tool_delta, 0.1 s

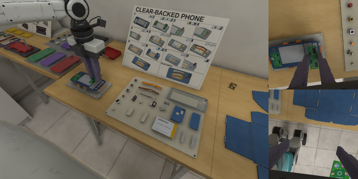R 367 87 -39, 0 100 0, 88 0 -47, 128. L -166 361 426, 0 100 0, 88 -1 -48, 23. Base. Head 28 46. Camera 1286, 0 72 70, 100 0 0

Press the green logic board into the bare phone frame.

R500500500 L503489517501500500497 B500500500
